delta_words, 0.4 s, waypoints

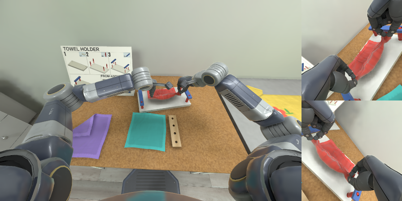R 180 440 408, 0 100 1, -36 -1 93, 0, tips 16 48 122, 16 64 125, 6 45 63, -10 43 56, -22 42 51. L 8 447 397, 0 100 0, -22 0 -98, 0, tips 16 -38 124, 16 -53 125, 6 -45 63, -10 -43 56, -22 -42 51. Base. Head 0 52. Camera 1374, 0 79 62, 100 0 0

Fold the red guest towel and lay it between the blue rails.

R right 9 down 34 near 51 tipaway 0t500503499i501494498m500500500r500500500l500500500 L right 10 down 34 near 53 tipaway 0t501490497i501508497m500500500r500500500l501500500 B500500500
